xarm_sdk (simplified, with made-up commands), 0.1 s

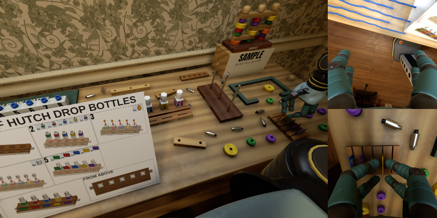R 201 -681 69, 0 0 -100, 97 -22 0, 9, tips 18 -13 131, 19 13 131, -19 13 131, -19 -13 131. L 328 402 242, 0 0 -100, 0 -100 0, 112, tips 19 66 131, 19 -66 131, -19 -66 131, -19 66 131. Base. Head -30 48. Camera 119 -41 520, 58 -34 -74, -51 -86 0
right.set_servo_cartesian([200.7, -681.0, 69.3, -179.9, -0.2, 77.0])
right.set_gripper_position(72)
right.move_thumb(18.4, -13.0, 130.6)
right.move_index(18.6, 12.6, 130.7)
right.move_middle(-18.6, 12.8, 131.0)
right.move_ring(-18.6, -12.8, 131.1)
left.set_servo_cartesian([328.1, 402.1, 242.2, 180.0, 0.1, 0.0])
left.set_gripper_position(850)
left.move_thumb(18.6, 66.1, 131.1)
left.move_index(18.6, -66.1, 131.0)
left.move_middle(-18.6, -66.1, 131.0)
left.move_ring(-18.6, 66.1, 131.0)
base.move(0.0, 0.0, 0.0)
head.move(-30.4, 47.5)

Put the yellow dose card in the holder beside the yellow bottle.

right.set_servo_cartesian([200.2, -681.0, 68.3, -179.9, -0.1, 77.0])
right.move_index(18.6, 11.8, 130.6)
right.move_middle(-18.6, 12.9, 130.9)
right.move_ring(-18.6, -12.7, 131.0)
left.set_servo_cartesian([327.9, 402.3, 242.2, 179.9, 0.1, 0.0])
base.move(0.0, -0.1, 0.0)
